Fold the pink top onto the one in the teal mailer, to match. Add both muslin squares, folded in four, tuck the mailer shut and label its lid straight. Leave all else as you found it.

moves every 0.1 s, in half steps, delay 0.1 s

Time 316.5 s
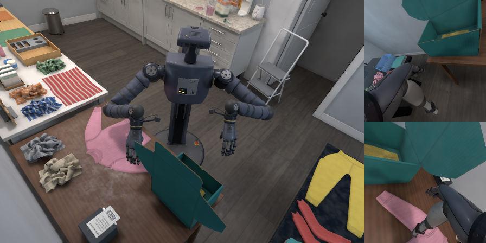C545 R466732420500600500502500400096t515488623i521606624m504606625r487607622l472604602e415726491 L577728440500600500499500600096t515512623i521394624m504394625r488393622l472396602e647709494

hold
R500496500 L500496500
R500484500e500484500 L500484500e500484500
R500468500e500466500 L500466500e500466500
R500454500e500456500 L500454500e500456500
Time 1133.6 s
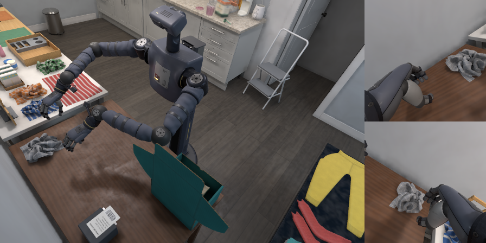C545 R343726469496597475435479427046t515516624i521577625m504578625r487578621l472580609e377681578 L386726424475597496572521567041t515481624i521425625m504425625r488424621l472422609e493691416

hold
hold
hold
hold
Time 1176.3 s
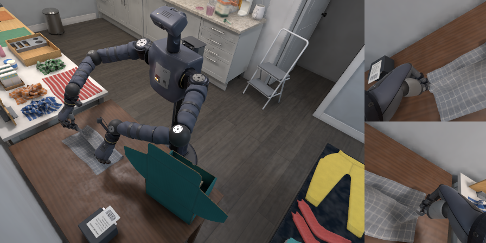C545 R364744466522597502427518434000t515546624i522551626m505551625r487547622l472549610e377687562 L422743416500597522559482579000t514454624i521447626m504452626r488453622l472451609e512672403

R481526480503502501500 L480530479
R480526479503502501500 L480528479499498498500
R482524478503504501500 L480530479501496497500
R483522479504504500500 L483528479501496497500
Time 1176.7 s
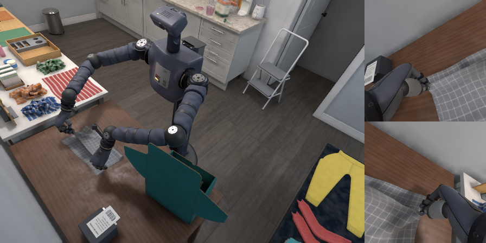C545 R359751461522597504426520436000t515546624i522551626m505551625r487547622l472549610e379690554 L417750411502597523556480580000t514454624i521447626m504452626r488453622l472451609e506677406

R489514488 L490516489
L496504497
R501500502498500501500
hold
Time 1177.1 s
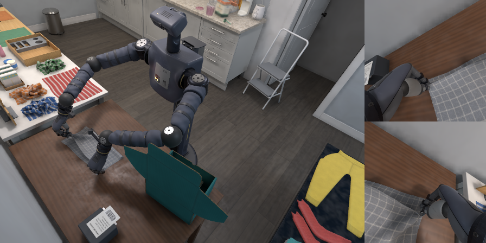C545 R357753459523597505425521437000t515546624i522551626m505551625r487547622l472549610e380691551 L415753409503597523555479581000t514454624i521447626m504452626r488453622l472451609e505678406

hold
hold
R496500497501514502500 L499504498
R494500496502528504500e502496481 L498506496
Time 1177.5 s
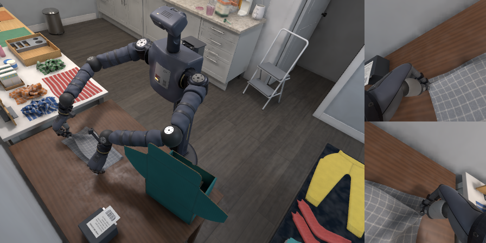C545 R357753459522597505424520438000t515546624i522551626m505551625r487547622l472549610e380691551 L415753409503597523555479581000t514454624i521447626m504452626r488453622l472451609e505678406

R493502495503534505500 L498506496
R493502495503534505500 L498506496
R493502495504534504500 L498506496
R493500495504534504500 L496506497
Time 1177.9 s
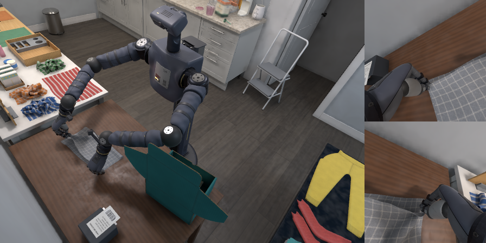C545 R356754458520598501411519459000t514547623i522551626m505549625r487547622l472549610e381691546 L415755408503597523555479581000t514454624i521447626m504452626r488453622l472451609e504679407

R493500495503534505500 L496506497
R493502495503534505500 L498506496
R495502494503534505500 L497506495
R493502495503534505500 L497506495
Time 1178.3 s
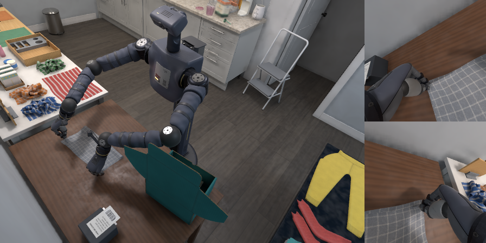C545 R354754456516599499403516484000t514548623i522552626m505549624r487547622l472549610e383692540 L414756407503597523555479581000t514454624i521447626m504452626r488453622l472451609e503680407

R493502495503534505500t502511496i498490496m499498499r500504500l500502500e510494466 L498506496
R493502495504534504500i498491496l500504500 L498506496
R493502495504534504500t502510496 L498506496
R495502494503534505500t502505498i499493498m500499500 L498506496
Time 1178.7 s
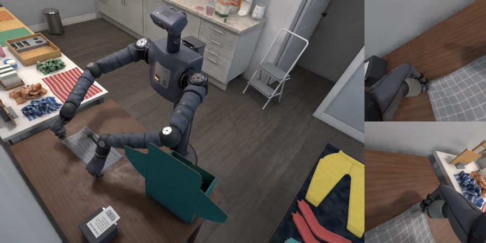C545 R352755455513599498401513507000t514547623i521553626m504549625r487550622l472550609e385692534 L413757407503597523555479581000t514454624i521447626m504452626r488453622l472451609e503680408

R495502494503532505500t501502498i500494498m500501500 L496506497
R495502494502530504500t501497500i501497499m500501501 L496506497500498500500
R496500497501520502500m500502501
Rm500501501
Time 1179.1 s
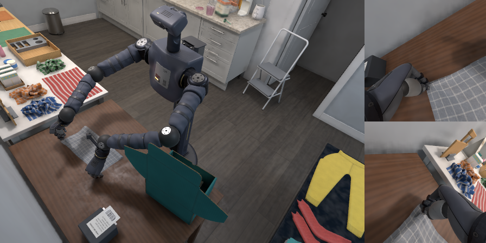C545 R351755454509600497406509533000t514543624i522550626m503550625r487551622l472552610e389692525 L413759406503597523554479581000t514454624i521447626m504452626r488453622l472451609e502681408

Rt501501499
R500500500
Rt501502499
Rt501504499m500499499
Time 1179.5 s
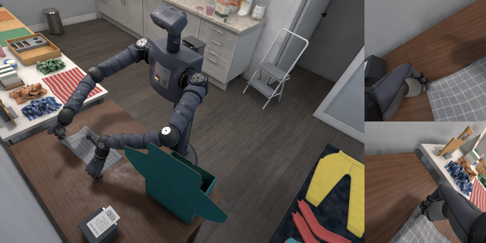C545 R350755454509600497406509534000t513541624i522549625m503550626r487551622l472552610e389692525 L413759406503597523554479581000t514454624i521447626m504452626r488453622l472451609e502681408

hold
Rt501498500i501510503m500504500r500505501l500505501 Lt504481492i499513495m500502498r499495501l499495501
R498500501t501485501i502520503m499515501r500516501l498514501 L499498498t502505499i501492501m500488501r499482502l498483502
Rt501474500i501526501m499524500r500525500l500522500 Lt501526501i501478500m500478501r499473501l499476501
R498498501501500502500t500476500i500522499m501519500 L497500499t502529500i500477499m500477500r500479500l501477499
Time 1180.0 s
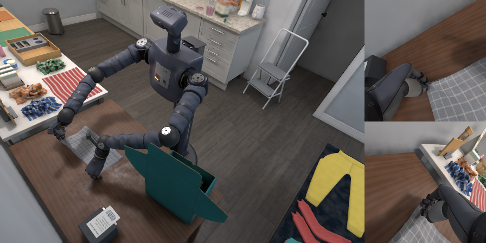C545 R350755454509600497406509534021t514529624i523565629m503564626r487565623l471566611e389692525 L413759405503597523554479581004t514460624i522440627m504442626r486437623l470436611e502681408

Ri499510497m501514499r500512499l501511499 L497500499t501527500i499480498m501486499r501490498
R498500501t500495500i499506498r500505499l501508499 L499500498500502500500t500512499i499491499m500489499r501495499l502492498
Lt500504500i500497500m500491500r501495499l501496499
Rt501500500 L500500496
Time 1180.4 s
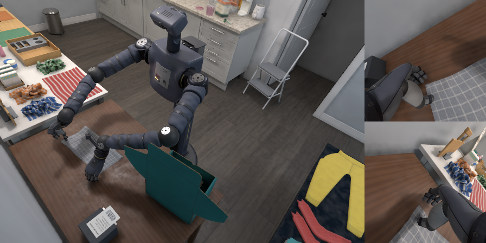C545 R350755454508600497406508534048t514515624i522578626m504577625r487578621l472579609e389692525 L412759405503597523555479581046t515485624i521422625m504425625r488424622l473421609e502681409

R500500500
R498500501t501501500 L498500496m500496501
hold
R496498502 L498500496
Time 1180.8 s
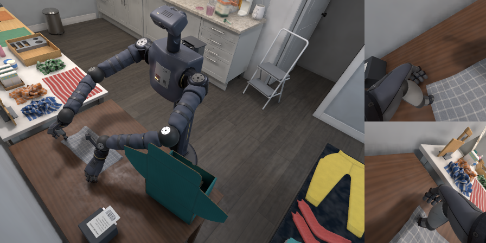C545 R350755454508600497406508534047t515516624i522578626m504578625r487578621l472580609e389692525 L412759405503597523555479581047t515485625i521422626m504422625r488422622l473420609e501681409

R494490501501494502500 L496492493496504502500
R488478499502486504500 L495482489495506503500
R485472501502482504500 L495476487494508505500m500501500
R486470503500480504500 L495474487492510506500m500502500e507480492
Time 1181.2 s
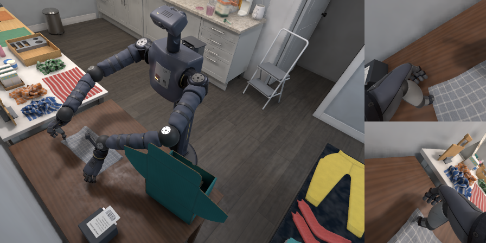C545 R347751454506600499404506526047t515516624i522578626m504578625r487578621l472580609e387690527 L411755402502598520559483579049t515485625i521422626m504420626r488422622l473420609e502680408

R495468503500476504500 L496470497494514505500
R504468503497470504500 L501464511496518504500
R509468504495466503500 L505462518495522503500m500501500
R510466506495466503500e476484546 L504462521495522503500
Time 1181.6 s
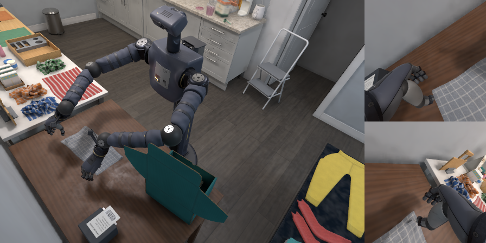C545 R347745455503600498400503505047t515516624i522578626m504578625r487578621l472580609e383688535 L411748403501599515569489572048t515485625i521422626m504422626r488422622l473420609e505675406

R509466504497466504500e480480544 L503462519496522504500
R511468504497466504500e482482540 L505464518496522504500
R511468504496466502500 L505464518496522502500
R509468504496466502500 L505464518496522502500
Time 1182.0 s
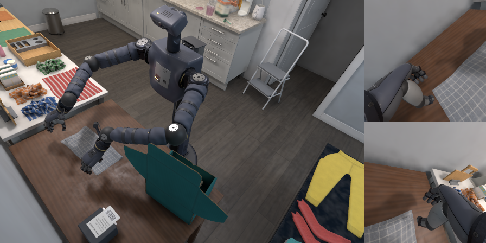C545 R349737456501600496402501479047t515516624i522578626m504578625r487578621l472580609e379684544 L412740407500599511580493559047t515485625i521422626m504422626r488422622l473420609e509671404

R506478504496478502500 L502474513496514502500
R501492502498492501500
R500500500
hold
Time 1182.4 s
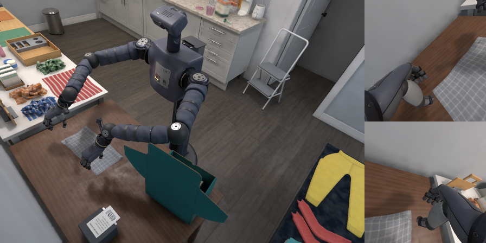C545 R350735456501600495405499469047t515516624i522578626m504578625r487578621l472580609e378683548 L412737409500600509584495554047t515485625i521422626m504422626r488422622l473420609e510670403

R500500500500498500500
R504500498500488500500 L504498507501506502500
R508502498500474500500 L506498517501514502500
R510504497500466500500 L508500521500518500500
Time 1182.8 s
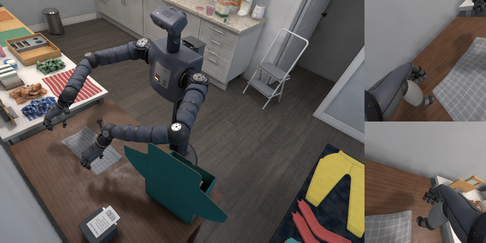C545 R350735456501600495407499463047t515516624i522578626m504578625r487578621l472580609e378683548 L412737410500600510585495552047t515485625i521422626m504422626r488422622l473420609e511670403

R512504496500464500500 L508500521498518501500
R510502497500464500500 L505500520498518501500
R511502495500464500500 L506500521500518500500
R511502495500464500500 L508500521501518502500
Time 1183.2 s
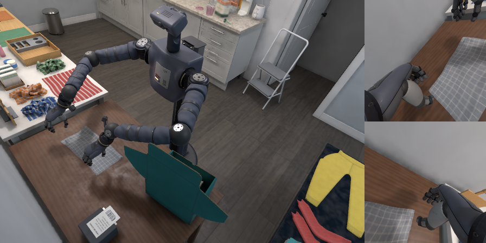C545 R353736455502600496423499437047t515516624i522578626m504578625r487578621l472580609e377683553 L414737415501600509592496538047t515485625i521422626m504422626r488422622l473420609e513670402

R510502497499464498500e496492513 L508500521501518502500e508494498
R510502497499464498500e496490511 L508500521500518500500
R510502497500464500500 L505498520500518500500
R512504496500464500500 L505498520501518502500
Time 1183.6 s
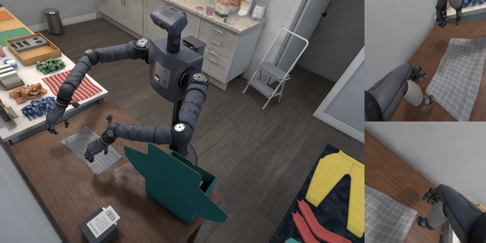C545 R355736454504600497440500420047t515516624i522578626m504578625r487578621l472580609e376682555 L415737419502600509596496526047t515485625i521422626m504422626r488422622l473420609e514669402

R511504495500464500500 L508500521501518502500
R511502495500464500500 L508500521500518500500
R512502496500464500500 L506500521500518500500
R510504497500464500500 L506500521498518501500
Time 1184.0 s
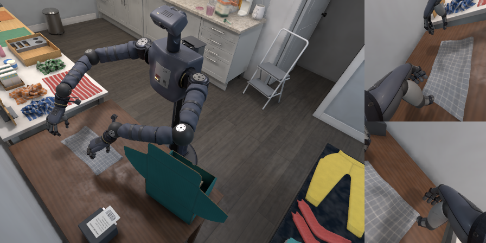C545 R358737453504600498467500406047t515516624i522578626m504578625r487578621l472580609e377682555 L417737424502600509599497511047t515485625i521422626m504422626r488422622l473420609e516669402

R512504496500464500500 L506500521498518501500
R511502495500464500500 L508500521500518500500
R511502495500464500500 L508500521501516502500
R512504496500462500500 L507500519501516502500
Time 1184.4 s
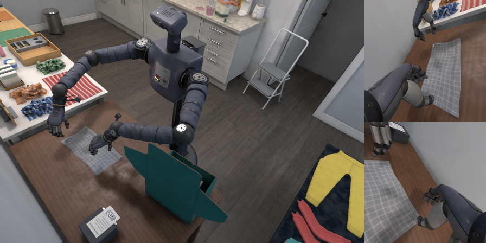C545 R360738452505600500494500400047t515516624i522578626m504578625r487578621l472580609e377684553 L419737428502600508600498498047t515485625i521422626m504422626r488422622l473420609e517669402

R512502496500462500500 L506500521500518500500
R512504496500464500500 L506500521500518500500
R512504496500464500500 L506500521500518500500
R522510487500464500500e507502465 L496508527500522500500
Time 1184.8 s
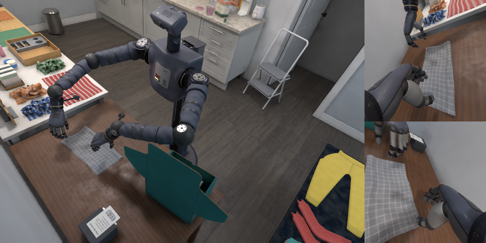C545 R363739451505600501521500402047t515516624i522578626m504578625r487578621l472580609e379686548 L420737433503600507599498485047t515485625i521422626m504422626r488422622l473420609e517670402

R535516476500466500500 L478518536501524502500e462508510
R541522470500466500500 L467526541501526502500
R543524469500466500500 L466524539498526501500
R543524469500466500500 L467526541498526501500
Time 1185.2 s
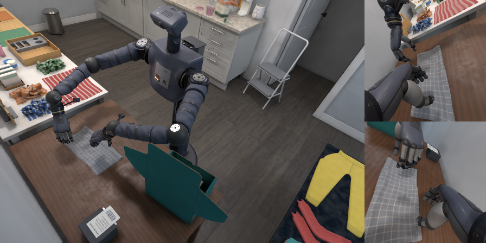C545 R371743445505600502546500411047t515516624i522578626m504578625r487578621l472580609e382687538 L414742441504600506594499466047t515485625i521422626m504422626r488422622l473420609e508673404

R543522469500466500500 L468524543499526503500
R546522470500466500500 L470524542499526503500
R545522469501466502500 L469524540501526502500
R543522469501466502500 L467524541501526502500
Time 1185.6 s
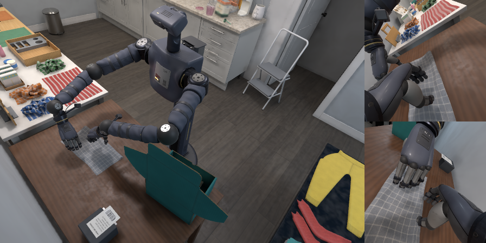C545 R380748439504600503567500426047t515516624i522578626m504578625r487578621l472580609e388689525 L407747450504600506585500448047t515485625i521422626m504422626r488422622l473420609e498679410

R541520470500468500500 L469526540498526501500
R529514481500478500500 L480516528498518501500
R512506494 L492506511
hold
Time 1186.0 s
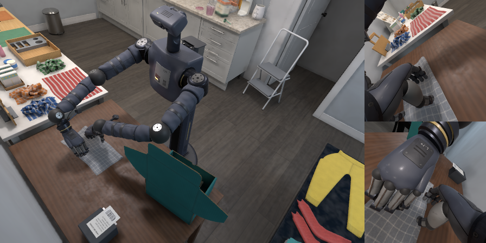C545 R386751434503600504578500438047t515516624i522578626m504578625r487578621l472580609e395689515 L403751456504600504578500437047t515485625i521422626m504422626r488422622l473420609e492684415

hold
hold
hold
R500510500 L502510499
R500520500 L502520499
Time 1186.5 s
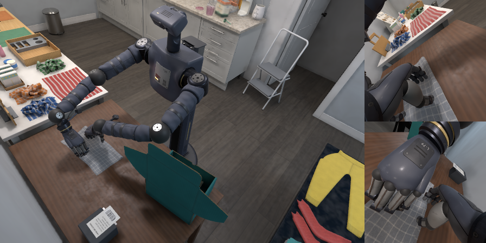C545 R386751435503600504578500438047t515516624i522578626m504578625r487578621l472580609e395690515 L403751456504600504578500437047t515485625i521422626m504422626r488422622l473420609e492684415

R500524500 L500526500e496506504
R500524500 L500526500e497504504
R500524500 L500524500e500512504
R501522502 L500522500498498501500
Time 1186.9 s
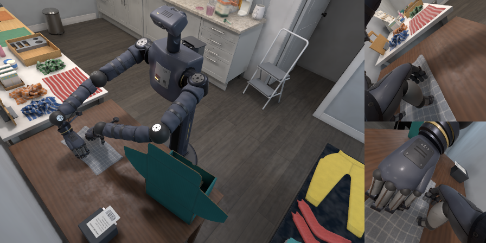C545 R386757435503600504578500438047t515516624i522578626m504578625r487578621l472580609e397692513 L403757456504600504578500437047t515485625i521422626m504422626r488422622l473420609e491686416

R501514502 L500514500
hold
hold
hold
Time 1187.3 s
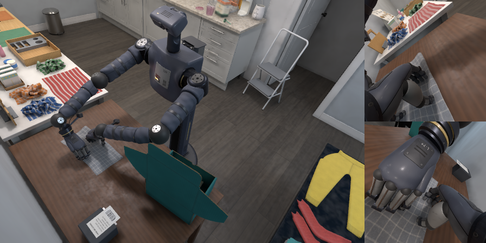C545 R386759435503600504578500438047t515516624i522578626m504578625r487578621l472580609e398692513 L403759456503600504579500438047t515485625i521422626m504422626r488422622l473420609e491687416

R500500500 L502502499
R500504500 L502506499
R500506500 L500508500
R500506500 L501508502
R502506499 L501510502
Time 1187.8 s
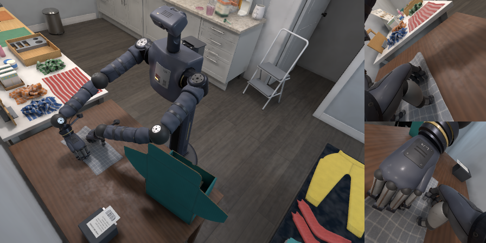C545 R386760435503600504578500438047t515516624i522578626m504578625r487578621l472580609e399693512 L403760456503600504579500438047t515485625i521422626m504423625r488422622l473420609e491688416

R500506500i499499500 Lm500499500
R500506500 L502508499
R500506500502500499500m501501501 Lt500499500
hold
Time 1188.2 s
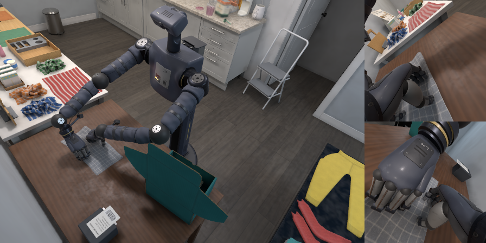C545 R386760435503600504578500438046t515516624i521577626m504577624r487578621l472580609e399693511 L403760456503600504579500438047t515485625i521422626m504423625r488422622l473420609e491688416

Lm500498501
Rm500502502 Li500501500
Rt500505500i500494499m500497501r500495500l500495500 Lt500494500i500505500m500504501r500505500l500506500
R499508503i500494500m500496501
Ri500495500m500496500l500495500 Li500505500m500505500r500505500l500505500
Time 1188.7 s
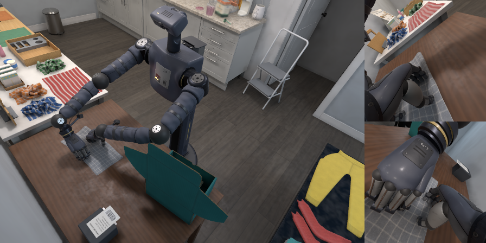C545 R387760435503600504578500438044t515517624i521576625m504576625r487577621l472579609e399692511 L403760456503600504579500438046t515484625i521423626m504423625r488423622l473421609e491688416

Rt500504500i500496500m500496500r500495500l500495500 L502510499t500495500i500506500m500505500r500505500l500505500
Ri500495500m500496500l500495500 Lt500495500i500506500m500505500r500505500l500505500
Rt500504500i500495500m500496501r500496500l500495500 Li500506500m500505500r500505500l500505500
Rt500504500i500495500m500496501r500496500l500495500 Lt500494500i500506500m500505501r500505500l500505500
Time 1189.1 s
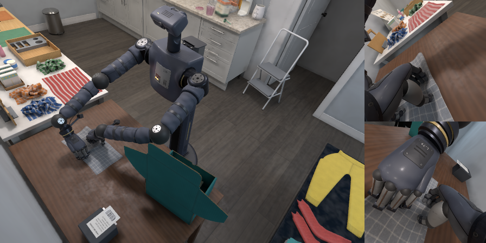C545 R387760435503600504578500438034t515521624i521569625m504571625r487571621l472572609e399693511 L403760456503600504579500438034t515479625i521431626m504429625r488430622l472429609e491688416

R498508501t500504500i500494500m500496501r500496500l500495500 Lt500494500i500506500m500504501r500505500l500505500
Rt500504500i500494500m500496501r500496500l500495500 Lt500493499i500506499m500505500r500505500l500505500
Rt500504500i500494500m500496501r500496500l500495500 Lt500493500i500506500m500505500r500505500l500505500
Rt500504500i500494500m500496501r500496500l500495500 Lt500493500i500505500m500505500r500505500l500505500
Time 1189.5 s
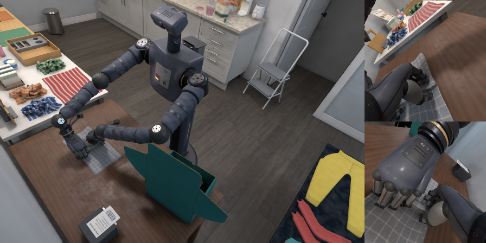C545 R387760435503600504578500438023t515526624i521562626m504565625r487565621l472565609e399693511 L403760456503600503579500438021t515474625i521439625m504436625r488437622l472436609e491688416

Rt500505500i500494499m500496500r500496500l500495500 L502510499502500499500t500494500i500505500m500505500r500505500l500505500
R496506502t500505500i500494499m500496500r500496500l500495500 Lt500493499i500506500m500505500r500505500l500505500
Rt500505500i500494500m500496501r500496500l501495500 Lt500492499i500506500m500505500r500505500l500505500
R498508501t500505500m500496501r500496500l501495500 Li500506500m500505500r500505500l500505500
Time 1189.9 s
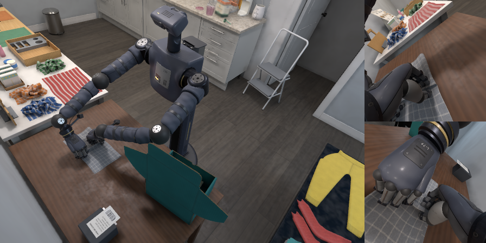C545 R387760435503600504578500438013t515530624i521556625m504560625r487561621l472560609e399693511 L403760456503600504579500438012t515470625i521444626m504441625r488442622l472441609e491688416

Rt500505500i500495500m500496501r500496500l500495500 Lt500498500i500507499m500505500r500505500l500505500
Rt500506500i500494499m500496501r500495500l500495500 Li500507498m500505500r500505500l501505500
Rt500507499i500494498m500495500r500495500l500495500 Lm500505500r500505500l501505500
R496508502t500503499m500495500r500495500l500495500 Lm500505500r500505500
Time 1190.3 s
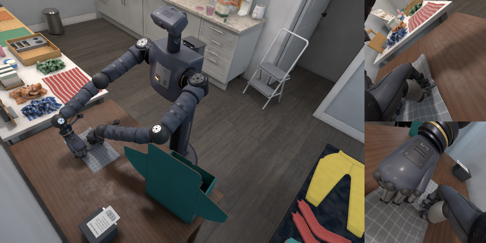C545 R387760435503600504578500438007t515532625i521552626m504555625r487556621l472553609e399692511 L403760456503600504579500438003t515467625i521450625m504447625r488448622l472447609e491688416

Ri500497499m500495500r500495500 Lt500496499i499500500m500503500
R498506501i500499500m500495500r500495500 Lt502480494i498508497m500503498
Rt500511497i499496498m500499499r500496500 Lt504466485i498516492m501506495
Rt502527491i498488495m500495497 Lt506457477i498523488m501510494
